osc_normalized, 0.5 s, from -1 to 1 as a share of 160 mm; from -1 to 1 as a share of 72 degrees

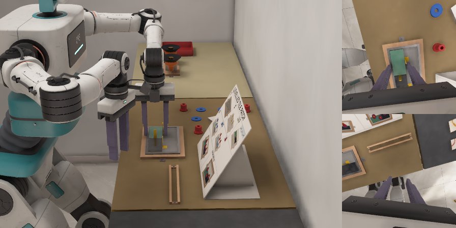R 295 -198 112, 0 0 -100, -33 -95 0, 51. L 359 123 28, 0 0 -100, 100 10 0, 55. Base. Camera 578 -1612 822, -9 92 -39, 100 9 -1

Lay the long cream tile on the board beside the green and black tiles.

[0.000, 0.000, 0.000, 0.000, 0.000, 0.000, 0.21, 0.063, 0.033, 0.263, -0.001, 0.001, 0.017, 0.23, 0.000, 0.000, 0.000]
